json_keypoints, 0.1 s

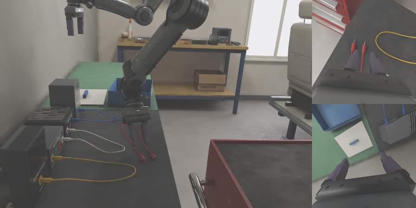R 515 3 375, 0 0 -100, 0 100 0, 94. L 60 453 58, -30 46 -84, 84 55 0, 34. Base. Camera -149 1301 511, 17 -93 -33, -98 -20 4
{"right": {"points": [515.3, 3.1, 495.1, 515.3, -53.9, 375.1, 515.3, 60.1, 375.1]}, "left": {"points": [95.6, 397.8, 158.0, 82.8, 467.6, 57.6, 37.4, 438.1, 57.4]}, "base": [0.0, 0.0, 0.000]}

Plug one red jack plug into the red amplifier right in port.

{"right": {"points": [515.3, 3.1, 495.2, 515.3, -53.9, 375.2, 515.3, 60.1, 375.2]}, "left": {"points": [87.5, 408.6, 144.8, 70.5, 475.5, 44.3, 34.3, 452.2, 44.2]}, "base": [0.1, 0.0, 0.000]}
